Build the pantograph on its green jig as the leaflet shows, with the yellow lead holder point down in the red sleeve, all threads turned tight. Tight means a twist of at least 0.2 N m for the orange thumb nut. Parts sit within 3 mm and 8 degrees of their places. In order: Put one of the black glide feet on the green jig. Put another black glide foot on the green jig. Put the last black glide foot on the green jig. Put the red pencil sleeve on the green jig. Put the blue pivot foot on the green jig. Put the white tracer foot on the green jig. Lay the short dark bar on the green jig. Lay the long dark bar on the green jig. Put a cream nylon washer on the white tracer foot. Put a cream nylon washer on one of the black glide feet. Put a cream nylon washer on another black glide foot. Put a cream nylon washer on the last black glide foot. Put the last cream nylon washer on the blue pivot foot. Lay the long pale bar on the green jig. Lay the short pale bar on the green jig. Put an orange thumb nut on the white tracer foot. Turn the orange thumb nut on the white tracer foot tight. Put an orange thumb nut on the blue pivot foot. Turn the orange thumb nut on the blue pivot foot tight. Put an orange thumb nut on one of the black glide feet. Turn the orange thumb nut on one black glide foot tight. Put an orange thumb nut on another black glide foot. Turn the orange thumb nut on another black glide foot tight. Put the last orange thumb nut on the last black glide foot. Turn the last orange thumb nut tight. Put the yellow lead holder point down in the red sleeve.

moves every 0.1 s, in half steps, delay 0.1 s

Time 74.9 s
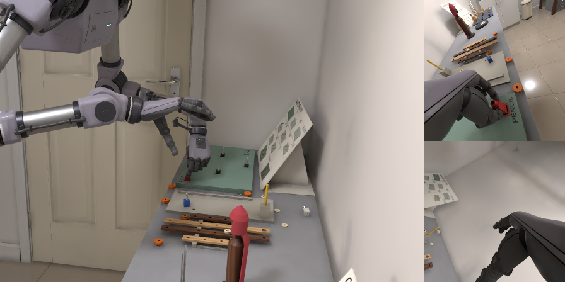C518 R491585524571571501564436542096t515488623i526605624m505606625r484606622l460602603e371571474 L487659643485598515477482596004t515467624i522441625m505454563r488457556l472460551e415586656

L496502505484500487500
L493506508479500483500
L490508509477500482500
L493510508484500487500
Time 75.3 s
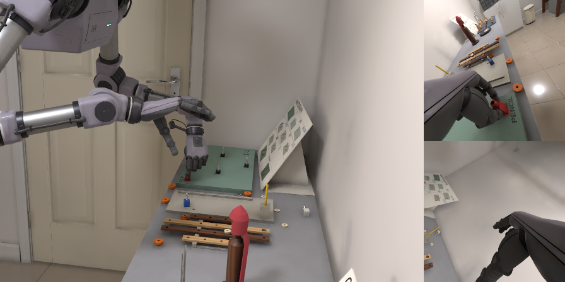C518 R491585524571571501564436542096t515488623i526605624m505606625r484606622l460602603e371571474 L487660644494600504476495597004t514467624i522441625m505454563r488457556l472460551e413583662

L495510507490500492500
L498508504
hold
hold
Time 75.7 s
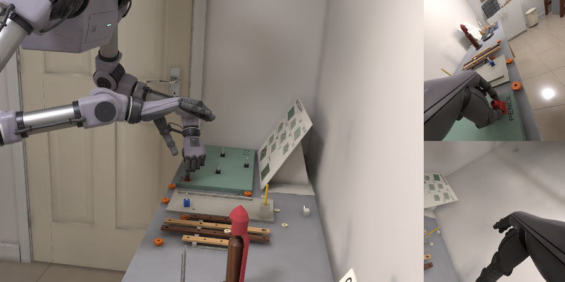C518 R491585524571571501564436542096t515488623i526605624m505606625r484606622l460602603e371571474 L486662645499600498476502597004t515467624i522441625m505454563r488457556l472460551e411580667

hold
Lt503490497i499511496
Lt500501500i500501500
Li500499500
hold
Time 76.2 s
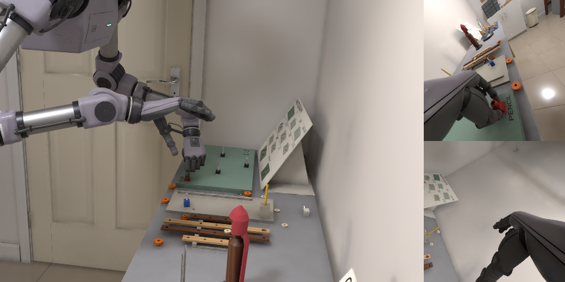C518 R491585524571571501564436542096t515488623i526605624m505606625r484606622l460602603e371571474 L486662645499600498476502597006t514468624i522440625m505454563r488457556l472460551e411580667

Lt501500500i500499500
Lt500501500
Lt500505500i500496500m500500501r500500501
Lt500507500i500493500m500501505r500502505l500501504
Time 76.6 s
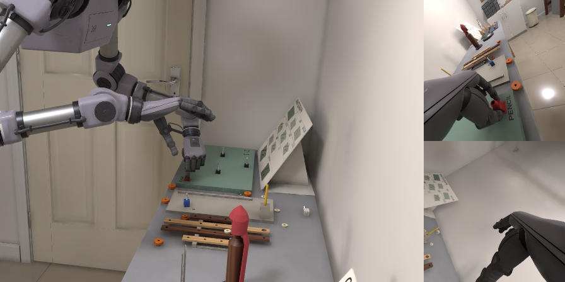C518 R491585524571571501564436542096t515488623i526605624m505606625r484606622l460602603e371571474 L486662645499600498476502597008t514469624i522438626m505454563r488457556l472460551e411580667

Lt501505500m500502507r500501505
Li500497500m500502507r500501505l500501504
Lm500500506r500501506l500501504
Lm500500505l500501504
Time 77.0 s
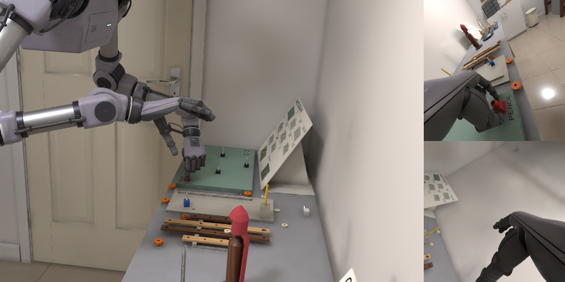C518 R491585524571571501564436542096t515488623i526605624m505606625r484606622l460602603e371571474 L486662645499600498476502597016t515475624i522432626m505457570r488459561l473461555e411580667

Ll500501504
hold
L500486500r500500501l500501501
L500460500
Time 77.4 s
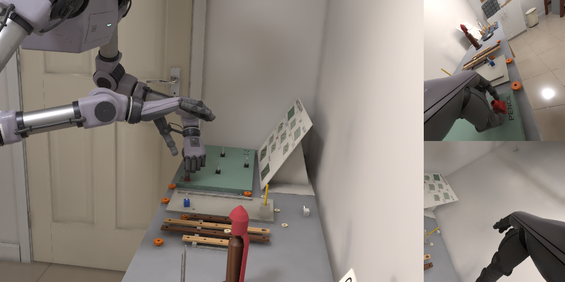C518 R491585524571571501564436542096t515488623i526605624m505606625r484606622l460602603e371571474 L486661645499600498476502597016t515475624i522432626m505457574r489460565l473462559e411580667

L493440484500496500500
L485434457500492500500
L478450433500488500500
L477472424500486500500
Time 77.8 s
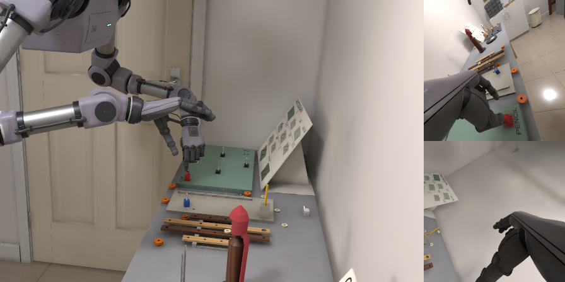C518 R491585524571571501564436542096t515488623i526605624m505606625r484606622l460602603e371571474 L484649639499600498473502596016t515475624i522432626m505457574r489460566l473463559e406577671

L479492431500488500500
L483510448502492501500
L489514468500494500500
hold
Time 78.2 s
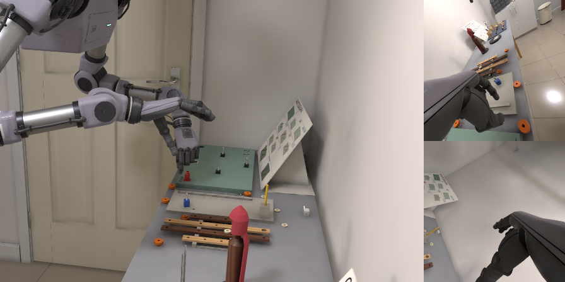C518 R491585524571571501564436542096t515488623i526605624m505606625r484606622l460602603e371571474 L480649626499600499465501594016t515475624i522432626m505457574r489460566l473463559e397581658

L500502500500500500500
hold
hold
B504498499
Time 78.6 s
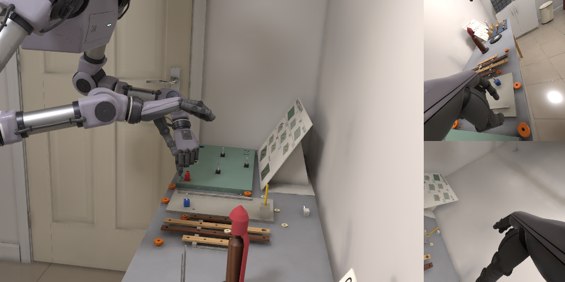C518 R491585524571571501564436542096t515488623i526605624m505606625r484606622l460602603e371571474 L480649625499600498464501593016t515475624i522432626m505457574r489460566l473463559e396582655

B515492498
B529486497
B537482497
L506498496 B534484497
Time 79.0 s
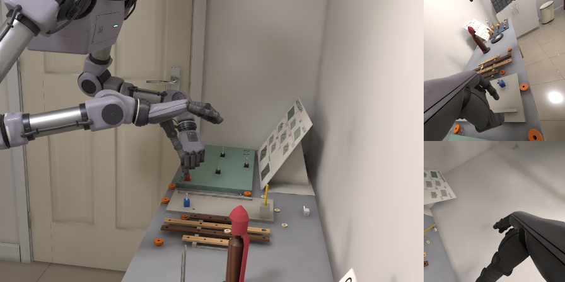C518 R498585519571571500564436542096t515488623i526605624m505606625r484606622l460602603e376571471 L488649620499600498465501594016t515475624i522432626m505457574r489460566l473463559e402582652

B523489498
hold
hold
hold
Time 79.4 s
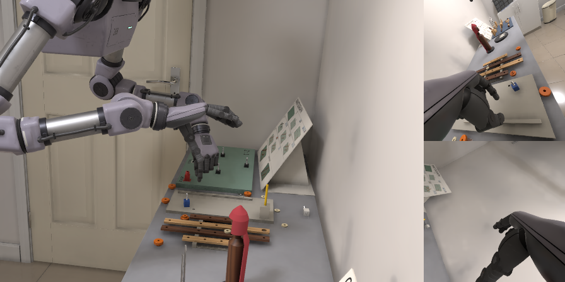C518 R506585513571571500564436542096t515488623i526605624m505606625r484606622l460602603e385571465 L496649615499600498466501594016t515475624i522432626m505457574r489460566l473463559e413582646

hold
hold
hold
hold
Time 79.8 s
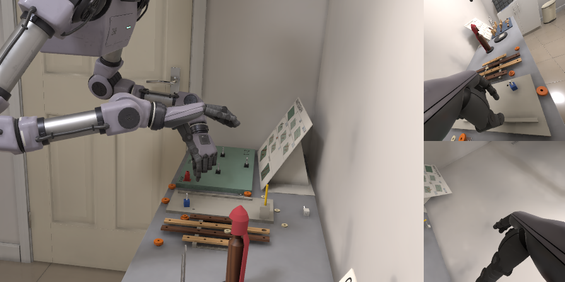C518 R505585514571571500564436541096t515488623i526605624m505606625r484606622l460602603e385571465 L495649615499600498465501594016t515475624i522432626m505457574r489460566l473463559e412582646

L493490484500498500500
L486480464503494499500
L478484442503490499500
L476494427501486498500
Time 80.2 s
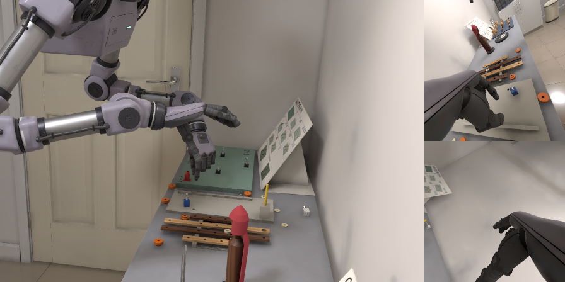C518 R505585514571571500564436541096t515488623i526605624m505606625r484606622l460602603e385571465 L493646611500600499463500593016t515475624i522432626m505457574r489460566l473463559e409583642

L476504427500486500500
L479514440502490501500
L488524465
L497528486
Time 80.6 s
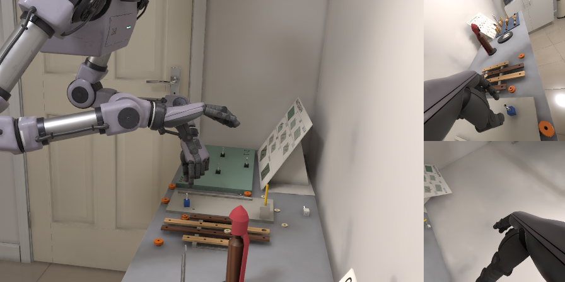C518 R505585514571571500564436541096t515488623i526605624m505606625r484606622l460602603e385571465 L489648597500600500455500589016t515475624i522432626m505457574r489460566l473463559e402585618

L500520500500498500500
L500508500
L498500499500500500500
hold
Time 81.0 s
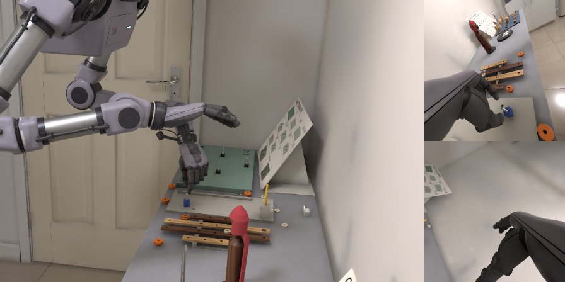C518 R505585514571571500564436541096t515488623i526605624m505606625r484606622l460602603e385571465 L489652596500600500454500589016t515475624i522432626m505457574r489460566l473463559e402585615

hold
hold
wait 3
L500526500500502500500
L500552500
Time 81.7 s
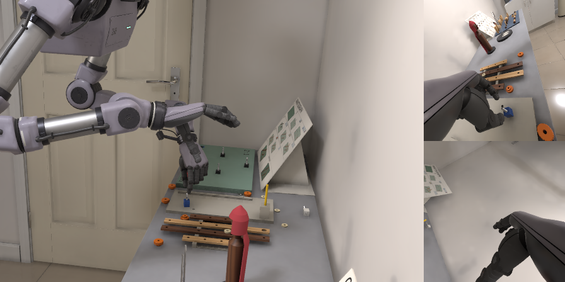C518 R505585514571571500564436541096t515488623i526605624m505606625r484606622l460602603e385571465 L489652596500600500455500589016t515475624i522432626m505457574r489460566l473463559e402585615

L500556500500502500500
L500542500
L500522500
hold
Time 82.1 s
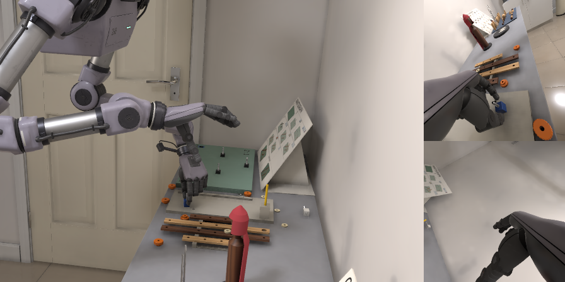C518 R505585514571571500564436541096t515488623i526605624m505606625r484606622l460602603e385571465 L489662596500600500456500590016t515475624i522432626m505457574r489460566l473463559e405586616

hold
L500500500
Lt500499500i500502500
Lt500496500i500505500
Lt500493500i499508500
Lt500491500i500505500
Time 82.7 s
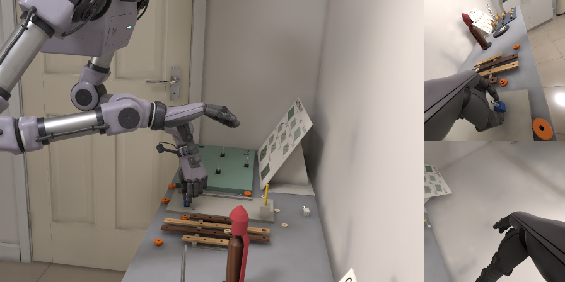C518 R505585514571571500564436541096t515488623i526605624m505606625r484606622l460602603e385571465 L489663596500600500456500590013t515473624i522435626m505457574r489460566l473463559e406586616

Lt500497500i500505500
Lt500502500i500501500
Lt500495498i499509497m500500499r500500499
Lt502486496i499516494m500500497r500500497l500500498
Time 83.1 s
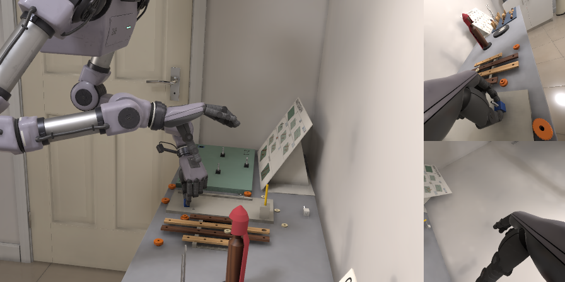C518 R505585514571571500564436541096t515488623i526605624m505606625r484606622l460602603e385571465 L489663596500600500456500590007t515470624i522439626m505457574r489460566l473463559e406586616

Lt502479493i498520491
Lm500500497r500500497l500500497
Lt503480493m500500497r500500497
Lt505480493m500500497l500500498
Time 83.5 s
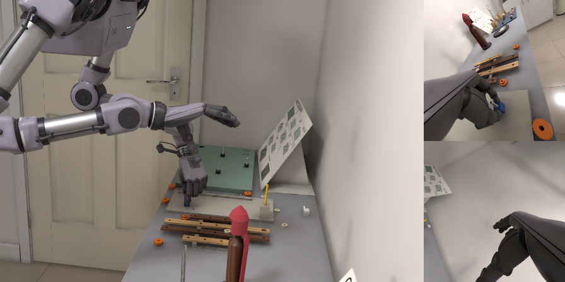C518 R505585514571571500564436541096t515488623i526605624m505606625r484606622l460602603e385571465 L489663596500600500456500590004t513468624i521442625m505456571r489460563l473463557e406586616

Li498519492m500500497r500500497l500500498
L499496502m500500497r500499497l500500498
L500474506500496500500
L501450520502488501500m500500497r500499497l500499498
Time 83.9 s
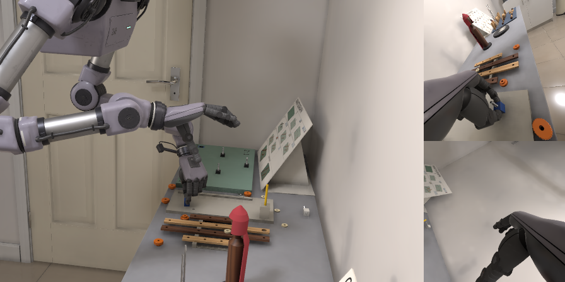C518 R505585514571571500564436541096t515488623i526605624m505606625r484606622l460602603e385571465 L489662596500600500456500590004t513467623i521441625m505456567r488459559l473463554e406586616

L503448562502464501500
L505456604500440500500
L505468630500426500500t506481493m500499498r500499499l500499498
L506476639500420500500
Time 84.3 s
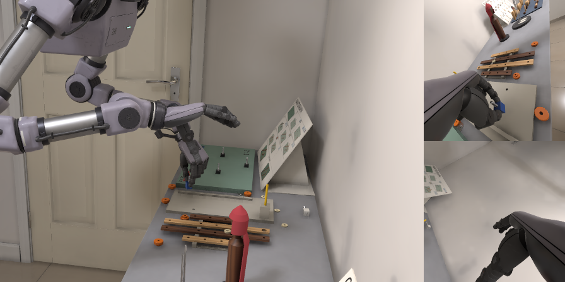C518 R505585514571571501564436542096t515488623i526605624m505606625r484606622l460602603e385571465 L489651612499600501430499572004t513467623i521441625m505456564r488459556l473462553e398582628

L506482639501416498500
L506486639501416498500
L506490634502420496500
L509492631503422497500
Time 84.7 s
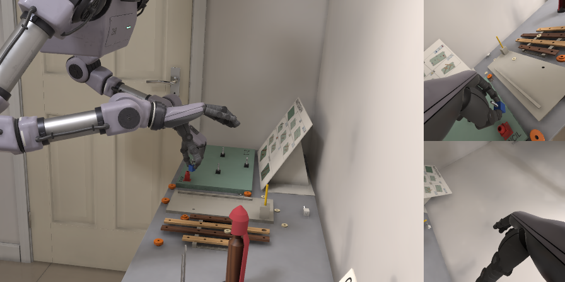C518 R505585514571571501564436542096t515488623i526605624m505606625r484606622l460602603e385571465 L490648640499600499402499520004t514467623i521441625m505455563r488458556l472461551e393570651

L507494630503422497500
L508494635503420497500
L506496639503418499500
L507498643503416499500
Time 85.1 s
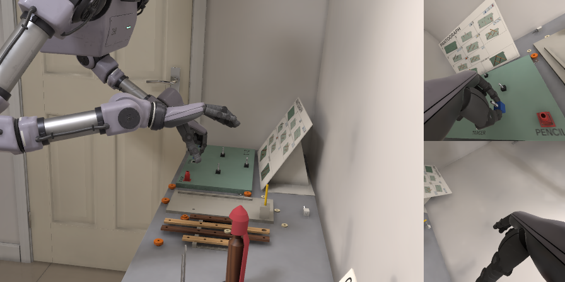C518 R505585514571571500564436541096t515488623i526605624m505606625r484606622l460602603e385571465 L491646668500600499407499464004t514467623i521441625m505455563r488458556l472461551e396560667

L508500644503416499500
L508500646504414500500
L508502644504414500500
L508504646504412500500
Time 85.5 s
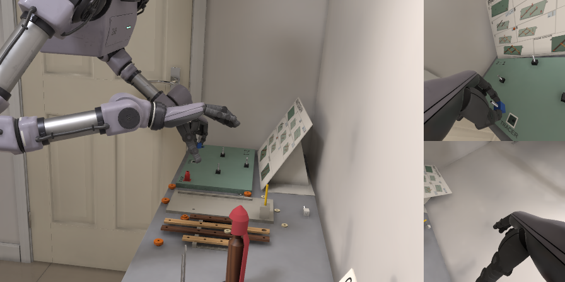C518 R505585514571571500564436541096t515488623i526605624m505606625r484606622l460602603e385571465 L493646697501600499444499417004t514467623i521441625m505455563r488458556l472461551e406555678

L507506643504414502500
L507508637504420502500
L506510619504430502500
L502516600502440501500
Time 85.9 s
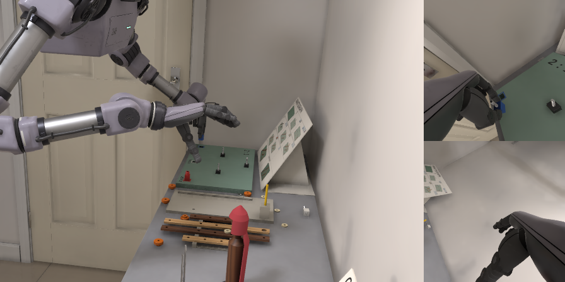C518 R505585514571571500564436541096t515488623i526605624m505606625r484606622l460602603e385571465 L494648726501600500499500400004t514467623i521441625m505455563r488458556l472461551e422559680

L501524572502456501500
L501534539502474501500
L499532513
hold
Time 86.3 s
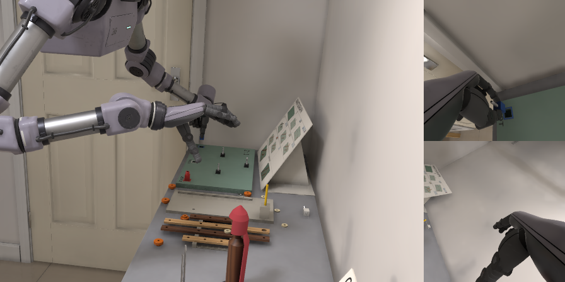C518 R505585514571571500564436541096t515488623i526605624m505606625r484606622l460602603e385571465 L495653739501600500526500403004t514467623i521441625m505455563r488458556l472461551e437567675

hold
L499500502502498501500
hold
hold
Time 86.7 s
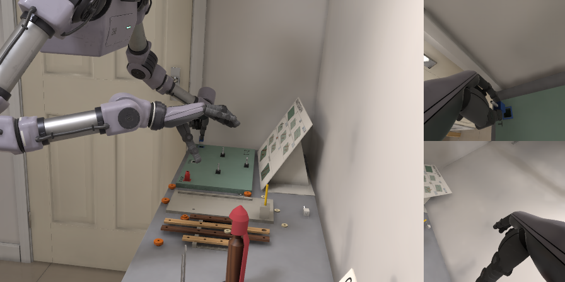C518 R505585514571571500564436541096t515488623i526605624m505606625r484606622l460602603e385571465 L494654739500600501527501404004t514467623i521441625m505455563r488458556l472461551e439569674

hold
hold
Lt506481494i498520491r500499500l500499500
hold
hold
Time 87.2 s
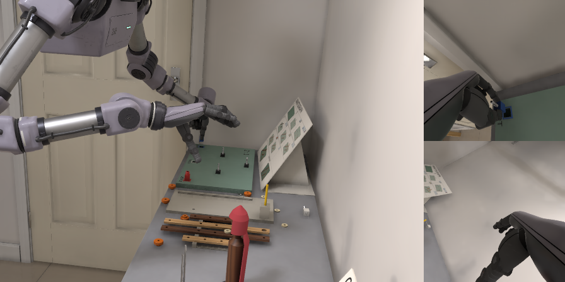C518 R505585514571571500564436541096t515488623i526605624m505606625r484606622l460602603e385571465 L494654739500600501527501404004t515467624i521441625m505455563r488457556l472460551e439569673

L497512503491504490500
L496524505480506479500
L493526506479506478500
L496522505483504482500
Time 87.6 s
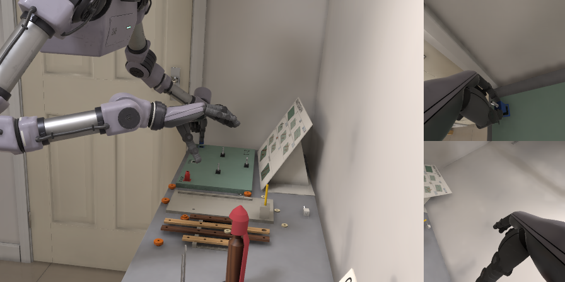C518 R505585514571571500564436541096t515488623i526605624m505606625r484606622l460602603e385571465 L494658740509599492524490403005t516468624i521441625m505455563r488457556l472460551e438568675

L499514502491504490500
L497510501497502497500
hold
L500504500
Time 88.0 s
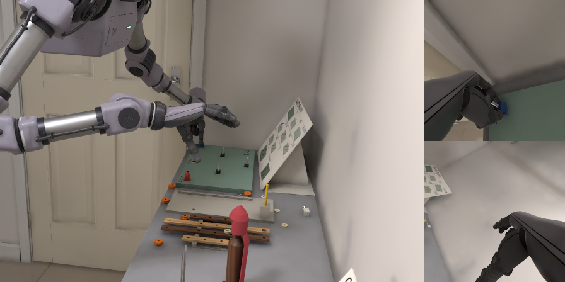C518 R505585514571571500564436541096t515488623i526605624m505606625r484606622l460602603e385571465 L494661740515598486521483404005t516468624i521441625m505455563r488457556l472460551e437567676

L498500504
L498500506
L496500505
hold
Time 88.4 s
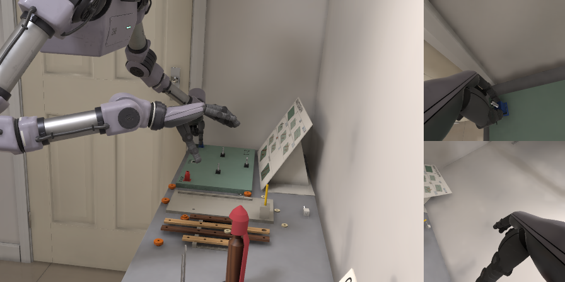C518 R505585514571571500564436541096t515488623i526605624m505606625r484606622l460602603e385571465 L494661740515598486521483404005t516468624i521442625m505455563r488457556l472460551e438567675

L499502502509500506500t503480493
L503502497516500513500
L507504494521500517500
L507508494523498518500
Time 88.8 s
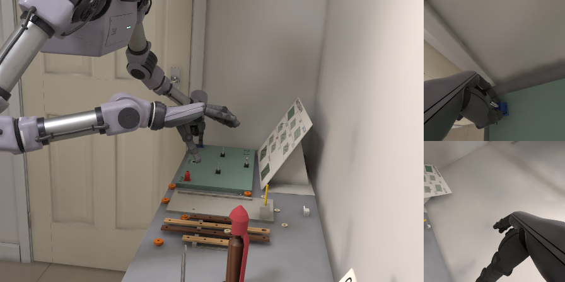C518 R505585514571571500564436542096t515488623i526605624m505606625r484606622l460602603e385571465 L494661740509599493522491403005t514468624i521442625m505455563r488457556l472460551e439569673

L505508493517498511500
L504508495510500506500t506479492i499518492
hold
hold
